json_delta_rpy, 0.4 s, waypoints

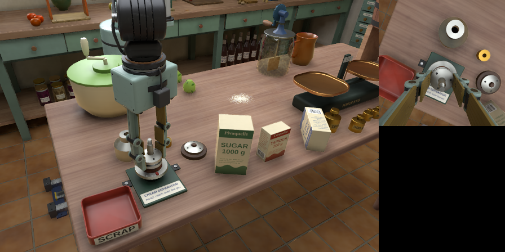R 891 -250 80, -1 0 -100, -31 95 0, 54. Camera 1420 -435 555, -72 40 -57, 48 88 2

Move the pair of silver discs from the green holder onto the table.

{"arm": {"position": {"x": -0.2, "y": 0.0, "z": 14.5}, "grip": 0.25}}
